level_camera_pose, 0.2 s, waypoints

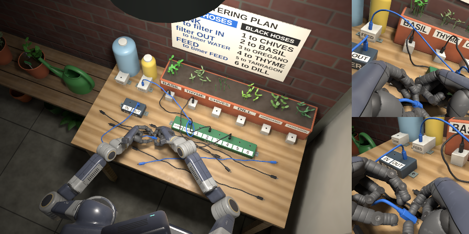R -130 1473 570, -67 74 -3, -5 0 100, 2, tips 18 33 107, 19 55 109, 7 45 63, -10 42 56, -22 42 51. L -146 1439 567, 81 58 -1, 1 -2 -100, 21, tips 15 -30 124, 24 -66 125, 6 -66 125, -10 -40 65, -22 -39 58. Base. Camera 2372, -1 91 42, 100 2 0
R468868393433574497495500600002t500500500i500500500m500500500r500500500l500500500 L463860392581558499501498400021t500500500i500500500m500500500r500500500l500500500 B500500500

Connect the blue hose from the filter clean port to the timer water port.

R468868393433574496495500600000t500507496i502491495 L464861392580560499500497400021t500499500i500499500r500500501l500500501
